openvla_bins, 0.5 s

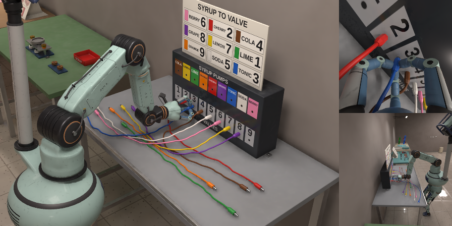R 97 -22 2018, 79 -13 60, 60 -10 -80, 12, tips 0 -14 132, 14 8 132, -11 5 132. Base. Camera 1101, 0 -85 -52

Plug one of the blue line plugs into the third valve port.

133 126 131 128 128 128 0 128 128 128 127 127 128 128 128 128 128 128 128
